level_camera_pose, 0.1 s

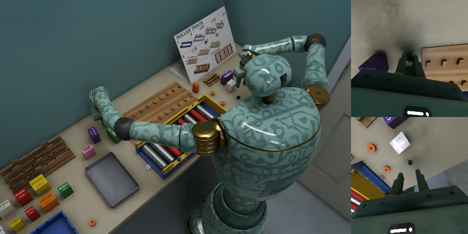R 367 1170 1144, 0 100 0, 92 0 40, 32. L -332 1252 936, 0 100 0, 92 0 40, 17. Base. Camera 2134, 1 79 62, 100 -1 0
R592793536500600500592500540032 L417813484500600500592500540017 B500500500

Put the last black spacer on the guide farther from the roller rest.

R592800536500600500592500540032 L417801484500600500592500540000
